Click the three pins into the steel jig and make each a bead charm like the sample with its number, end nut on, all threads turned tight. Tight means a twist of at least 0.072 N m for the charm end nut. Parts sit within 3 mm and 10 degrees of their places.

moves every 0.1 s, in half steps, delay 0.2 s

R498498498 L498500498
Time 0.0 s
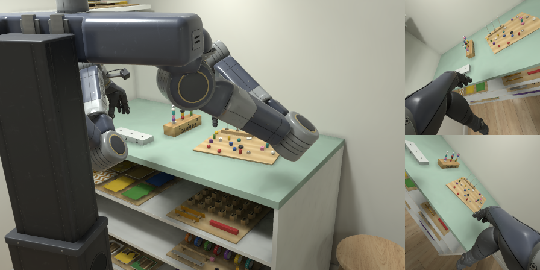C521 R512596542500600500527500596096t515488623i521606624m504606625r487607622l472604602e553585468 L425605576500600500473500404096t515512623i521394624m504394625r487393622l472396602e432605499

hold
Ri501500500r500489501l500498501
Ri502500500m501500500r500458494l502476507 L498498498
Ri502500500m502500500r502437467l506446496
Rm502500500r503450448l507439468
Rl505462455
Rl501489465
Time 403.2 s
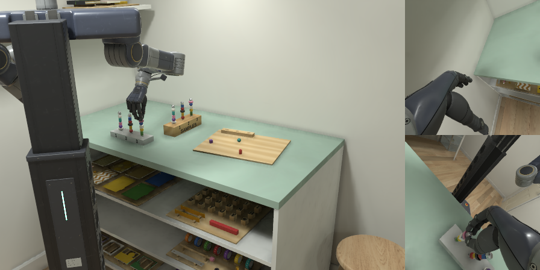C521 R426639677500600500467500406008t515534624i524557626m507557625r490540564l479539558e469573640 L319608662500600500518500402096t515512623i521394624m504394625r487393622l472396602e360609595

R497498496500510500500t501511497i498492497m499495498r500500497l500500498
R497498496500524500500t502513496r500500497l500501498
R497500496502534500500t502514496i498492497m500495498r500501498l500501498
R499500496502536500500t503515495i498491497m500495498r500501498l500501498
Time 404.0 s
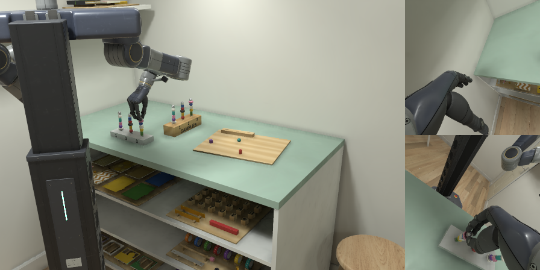C521 R426639676500600500438500422006t513535624i524556626m506556625r490541558l479541553e475576635 L319608662500600500518500402096t515512623i521394624m504394625r487393622l472396602e360609595

R500498498500536500500m499492496r500501499
R498498498500536500500t506519493i497490496
R498498498500536500500r500501499
R498498498502536500500t506519493i497489496e522508472
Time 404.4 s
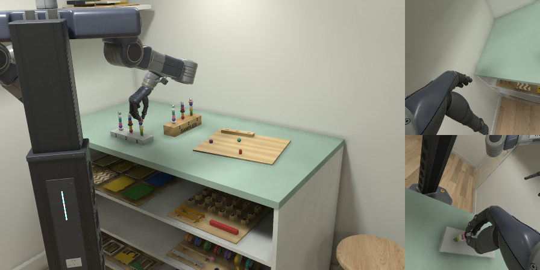C521 R426639676500600500419500442005t513536624i524555625m506556625r490542557l478541551e481578630 L319608662500600500518500402096t515512623i521394624m504394625r487393622l472396602e360608595

R497498496502526500500
Ri497488495
R500498498500502500500
hold
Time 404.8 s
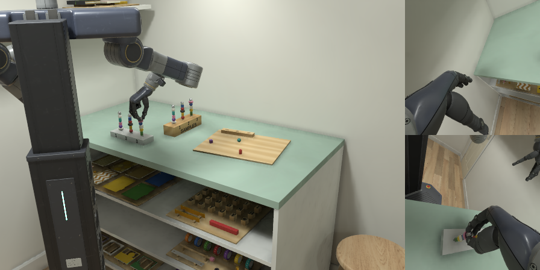C521 R426639676500600500408500461005t514536624i524555626m505556625r490543556l478541551e485580624 L319608662500600500518500402096t515512623i521394624m504394625r487393622l472396602e360608595

hold
Rt505517494i498490496m500493497
Rt502508498i499495499m500497499
Rt500499500i500501500m500501500
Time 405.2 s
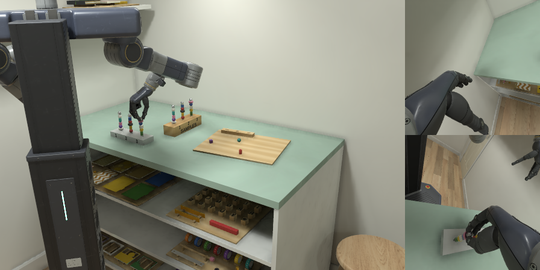C521 R426639676500600500408500462005t514536624i524555625m505556625r490543556l478541551e485580624 L319608662500600500518500402096t515512623i521394624m504394625r487393622l472396602e360608595

Rt500498500i500502500m500502500
Rt500497500i500503500m500503500
Rt500497500i500504500m500504500
Rt500497500
Rt501499500i499504500r500500501l500500501
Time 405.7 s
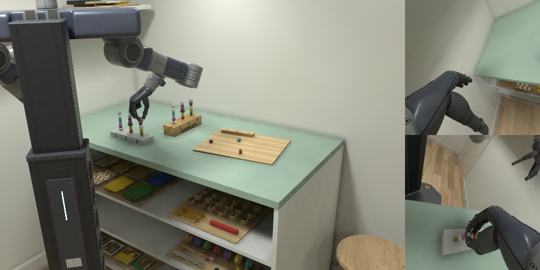C521 R426639676500600500408500462011t513533624i524558626m505559625r490543556l478541551e485580624 L319608662500600500518500402096t515512623i521394624m504394625r487393622l472396602e360608595

Rm500501500r500499502
Rt501500500m501501500r500498506l500498505
Rt501500500m501501500r500499504l500499503
Rl501497504
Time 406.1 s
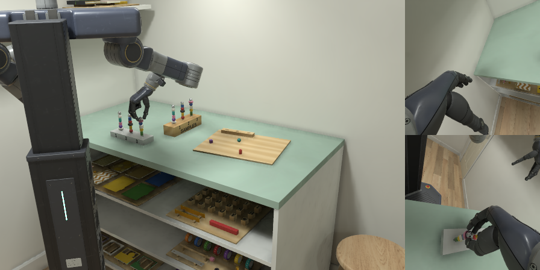C521 R426639676500600500408500462016t514531624i523562626m505562625r490542557l478541552e485580624 L319608662500600500518500402096t515512623i521394624m504394625r487393622l472396602e360608595

Rr500500502l501498503
Rl501499503
Rr500500502
Rt500498500i500502499m500502500r500500502
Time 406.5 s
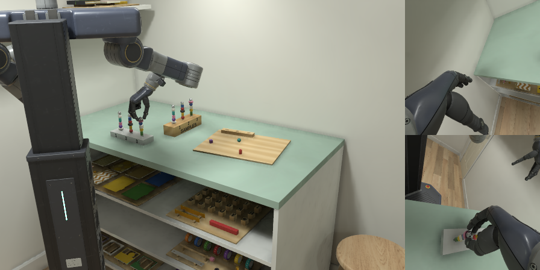C521 R426639676500600500408500462017t515531624i523563626m506563625r490541562l479538557e485580624 L319608662500600500518500402096t515512623i521394624m504394625r487393622l472396602e360608595

R498498498500480500500r500500502l500501501
R498498498500452500500
R498498500500428500500r500499501l500500501e451472562
R496500501500410498500t500501500m500498500r500499501
R496498499500412498500t500505500i500497500m500495500
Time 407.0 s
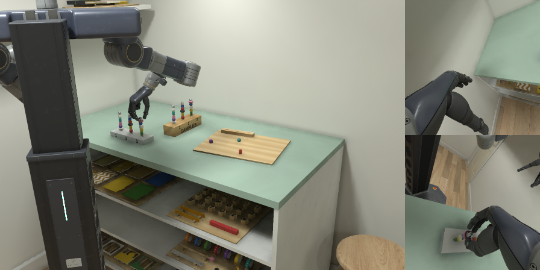C521 R426639677500600500416500446020t515529624i523565625m506565625r490541565l479539559e482579628 L319608662500600500518500402096t515512623i521394624m504394625r487393622l472396602e360608595

R497496496500426500500
R499498496500454500500i500497500m500495500e467480525
R499498496500482500500t500504500i500497500m500495500
Ri500497500m500495500
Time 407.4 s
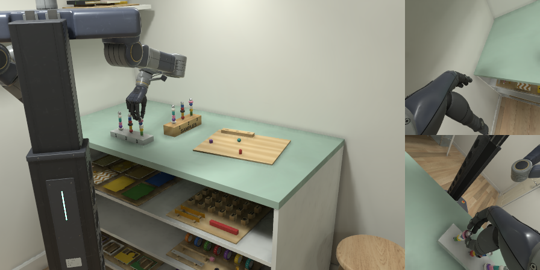C521 R426639677500600500464500407014t515533624i523563625m506561625r490540566l479539560e470574640 L319609662500600500518500402096t515512623i521394624m504394625r487393622l472396602e360609595

Rt500499500i500496500m500497500
Rm500500499
Rt501502499i501500500m500498499
Rt501512497i500498499m500495498r500500499l500501499
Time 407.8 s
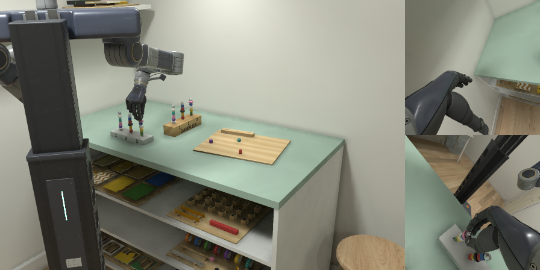C521 R426639677499600500472500404010t515534625i523560625m506557626r490540566l479539560e468572641 L319608662500600500518500402096t515512623i521394624m504394625r487393622l472396602e360609595

Rt502519494i499494498m499491497r500500497l501500497
Rl501501497
R500498498502502498500t501515495i498492497r500500497
R500498498502516498500i498490496r500500497l501500498
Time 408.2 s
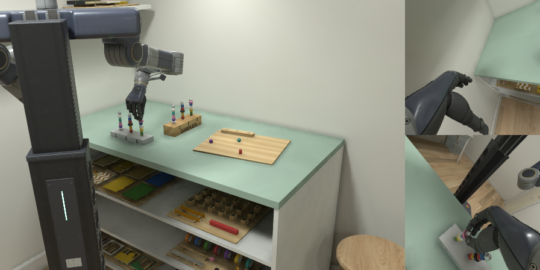C521 R426639677500600500472500404006t515536624i524559625m506555625r490540565l479539558e468572641 L319608662500600500518500402096t515512623i521394624m504394625r487393622l472396602e360609595

R499498496500530500500t501515495i497488496m500497499l500500498
R499498496500536502500r500500497l500500498
R500498498500536500500i498488496l500500498
R500498498500536500500t503516494i498487495m500496498r500501497l500501498
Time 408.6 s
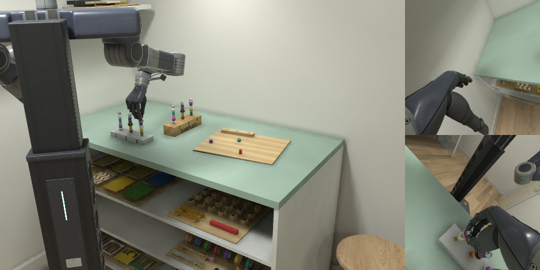C521 R426639677501600500461500408003t514538624i524560625m505551624r490540561l479539555e470573639 L319608662500600500518500402096t515512623i521394624m504394625r487393622l472396602e360609595

R497498496500536500500l500501498
R497500496500536500500t505517494i497487495m500495497l500501498
R498498498502536500500r500501499e525506478
R500498498502536500500t507519492i496485494m500494497l500501499
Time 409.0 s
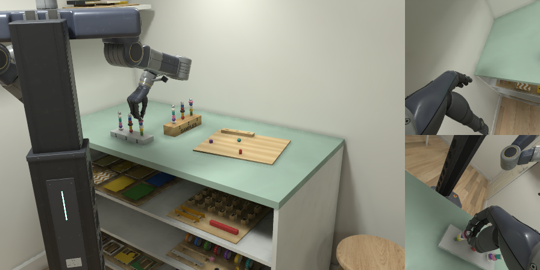C521 R426639677501600500437500423002t512538623i525559625m506551624r490541558l479540553e476576635 L319608662500600500518500402096t515512623i521394624m504394625r487393622l472396602e360608595

R499498496500536502500t507520492m500497499r499501499
R499498496500536502500t508519492i496483493m500501501r499501499
R500498498500534500500t508517494i496485494m500502502
R498498498500520500500t509518493i496484494m500496498r500501499
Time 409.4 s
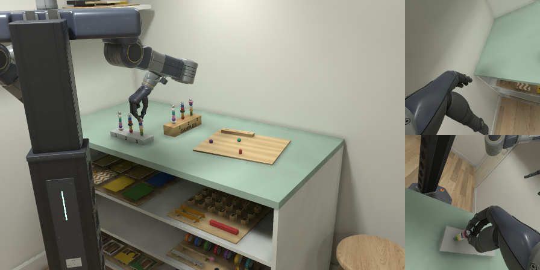C521 R426639677500600500418500443000t511540623i525560625m506547622r490542557l478541551e481578629 L319608662500600500518500402096t515512623i521394624m504394625r487393622l472396602e360609595

hold
Rt509514495i497485494m500497498
Rt509517494i497484494m500496498
Rt507514495i498487495m500497498
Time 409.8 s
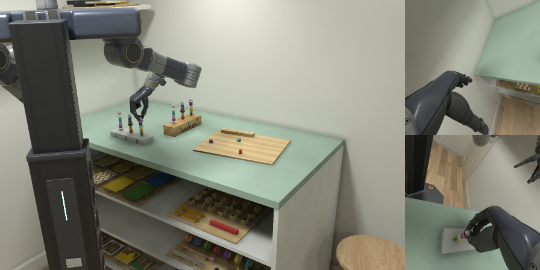C521 R426639677500600500410500457000t512540623i524560626m506547622r490543556l478542551e484580625 L319608662500600500518500402096t515512623i521394624m504394625r487393622l472396602e360609595

Rt502505499i499496499m500499500
Rt499500499i500501500m500501500
Rt499499499i499503500m500502500
Rt500498500i500503500m500504501
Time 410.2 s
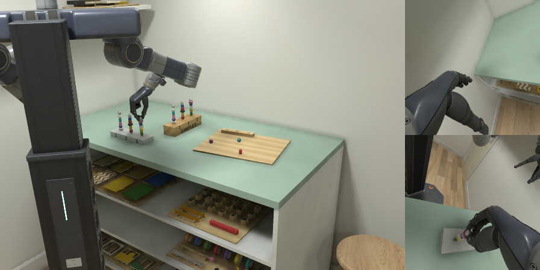C521 R426639677500600500410500456001t512538624i524561626m506547622r490543556l478542551e484580625 L319608662500600500518500402096t515512623i521394624m504394625r487393622l472396602e360609595

Rt500497500i500504500m500506501
Rt502495501i500504500m500513502r500500503l501498502
Ri500500499m500515502r500499504l501498505
Rt502496501i500498500m500510502r500498507l500499504
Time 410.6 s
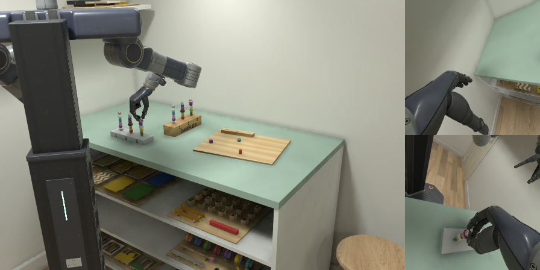C521 R426639677500600500410500456008t512535624i524565626m506552623r490543556l478542551e484580625 L319608662500600500518500402096t515512623i521394624m504394625r487393622l472396602e360609595

Rm500503501r500499504l500499503
Rt501499500r500501503l500500502
Rr500500502
Rr500500502l500500502
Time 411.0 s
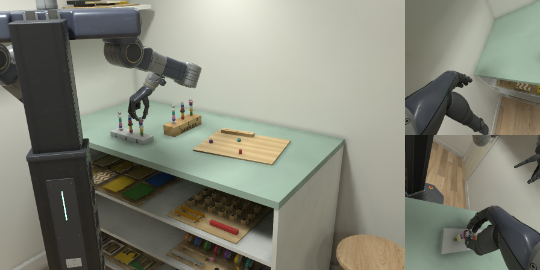C521 R426639677500600500410500456018t514531624i524564626m506564625r490541563l478539556e484580625 L319608662500600500518500402096t515512623i521394624m504394625r487393622l472396602e360609595

hold
Rr500500502l500500502
R499498496500496500500t501498500i500501499m500501500r500499501
R499498496500474500500r500499501l501500501e483484525
R497498496500448498500i500501500
R497500496500424498500m500501500
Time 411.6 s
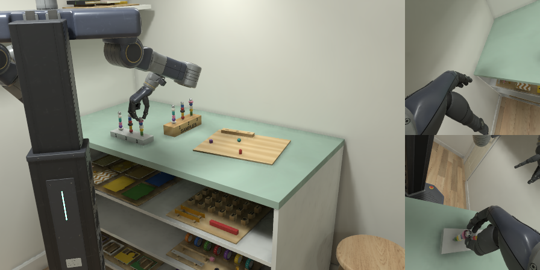C521 R426639677500600500410500455018t515530624i524564626m506563625r490541565l478539559e484580625 L319608662500600500518500402096t515512623i521394624m504394625r487393622l472396602e360609595

R497500496500412500500t500504500i500497500m500496500e436472562
R495498497500418500500t500505500i500495500
R498496498500436500500i500495500m500495500
R500496498500464500500t500504500i500495500m500495500
